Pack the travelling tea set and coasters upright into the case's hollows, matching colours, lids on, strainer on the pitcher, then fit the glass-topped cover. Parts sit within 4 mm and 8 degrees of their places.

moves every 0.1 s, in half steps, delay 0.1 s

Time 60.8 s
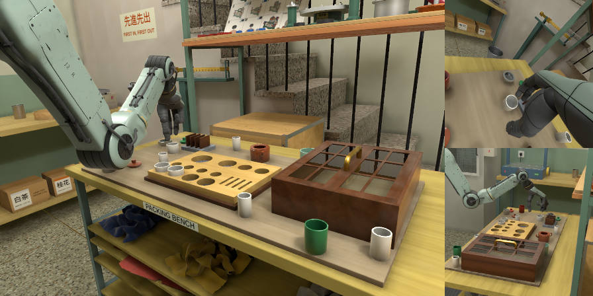C517 R447567515500600499502501600065t519514649i530598650m508597650r487548580e433545409

R492526533502492499500
R497518513503496501500
hold
hold
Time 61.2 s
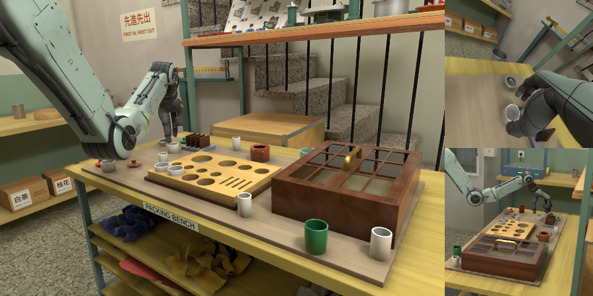C517 R446571520500600500497500600065t519514649i530598650m508597650r487548580e433544412

hold
R502510499t500502500i500499500m500499500
R504520498t500505500i500495500m500495500
R504524498
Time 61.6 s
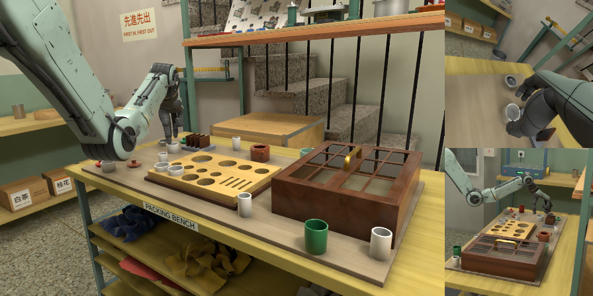C517 R446573519500600500498500600062t519516649i530597650m508596650r487548580e433544411

R504524498t500505500i500495500m500495500
R502522499t500504500i500495500m500495500
R500520500t500504500i500495500
R500512500t500504500i500494500m500496501
